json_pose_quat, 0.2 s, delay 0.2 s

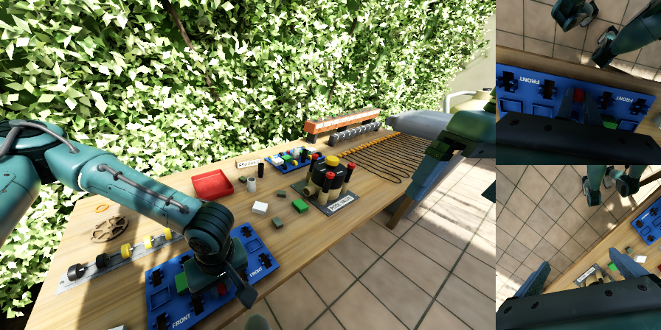R 330 -312 285, 0 0 -100, 0 100 0, 110. L 282 71 31, 0 0 -100, -54 84 1, 18. Base. Camera 119 4 460, 85 4 -53, 5 -100 0
{"right": {"position": [0.330, -0.312, 0.285], "rotation": [0.000, -0.001, -1.000, -0.001], "gripper": 0.110}, "left": {"position": [0.282, 0.071, 0.031], "rotation": [0.002, 0.280, -0.960, -0.003], "gripper": 0.018}, "base": [0.000, 0.000, 0.000]}

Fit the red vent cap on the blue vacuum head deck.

{"right": {"position": [0.330, -0.312, 0.286]}, "left": {"position": [0.282, 0.071, 0.032], "rotation": [0.002, 0.281, -0.960, -0.003], "gripper": 0.029}}
